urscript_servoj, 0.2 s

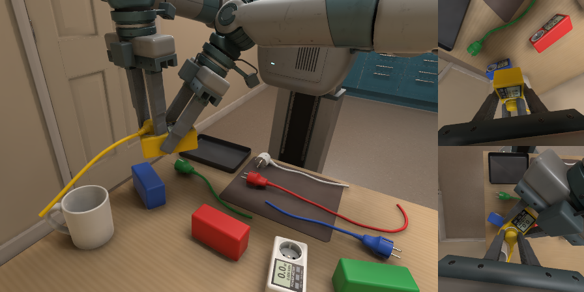R joints 101 22 -94 86 -76 90 -115, 642 -67 205, -6 5 -100, 2 100 5, 36. L joints 99 21 -98 114 -116 66 -113, 622 -54 172, 46 -31 -83, 56 83 0, 60. Torso joints 660. Camera 956 313 434, -72 -50 -49, -59 80 5
servoj([1.7681, 0.3778, -1.6380, 1.4944, -1.3188, 1.5711, -2.0123]) # right
rq_move(184) # right
servoj([1.7232, 0.3635, -1.7147, 1.9919, -2.0276, 1.1537, -1.9683]) # left
rq_move(136) # left
set_torso([0.660])

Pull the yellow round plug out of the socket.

servoj([1.7920, 0.3783, -1.6329, 1.4840, -1.2941, 1.5833, -2.0203]) # right
rq_move(255) # right
servoj([1.7221, 0.3664, -1.7137, 1.9950, -2.0299, 1.1514, -1.9665]) # left
rq_move(156) # left
